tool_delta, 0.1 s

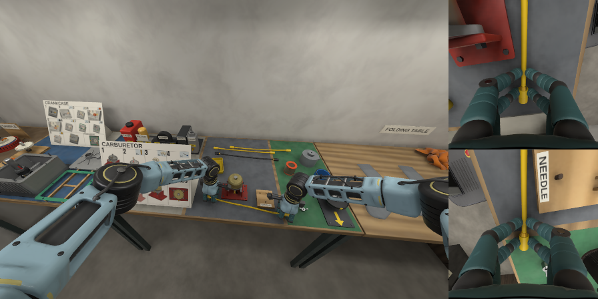R 262 660 312, 0 100 0, 25 0 97, 3, tips 19 -8 132, 19 12 132, -19 14 130, -19 -11 130. L -59 660 396, 1 100 0, -25 0 -97, 3, tips 19 10 132, 19 -9 132, -19 -12 131, -19 13 131. Base. Camera 676, 0 66 75, 100 0 0

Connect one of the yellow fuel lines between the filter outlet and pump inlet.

R504499481500500498497t500531478i500458467m500462473r500537472 L500502481500500502497t500459464i500552439m500550447r500450447
